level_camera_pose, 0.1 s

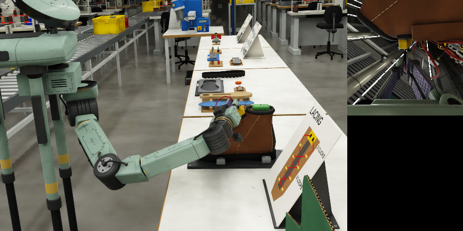R 189 423 1491, 33 -18 93, -77 52 38, 4. Base. Camera 647, -1 29 96, 100 5 0
R547606623533482593423552538004 B500500500

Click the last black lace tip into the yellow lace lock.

R547606622533482593423552538000
